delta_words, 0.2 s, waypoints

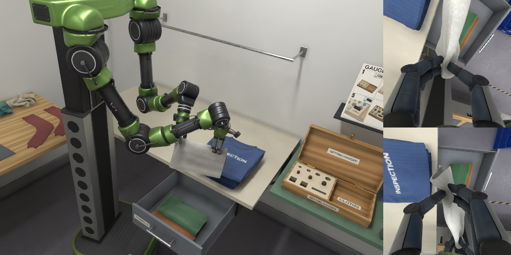R 185 777 1054, 1 100 0, -42 1 -91, 2, tips 0 -11 144, 12 7 146, -12 8 146. L 14 777 1111, -1 100 0, -22 -1 -97, 5, tips 0 7 143, 12 -15 146, -12 -16 145. Base. Camera 1854, 4 53 84, 100 -8 0

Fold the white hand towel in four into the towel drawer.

R right 0 tipaway 0 close 2t500515493i500488495m500487494 L right 0 tipaway 0 close 5t500488493i500512496m500509497 B505502451
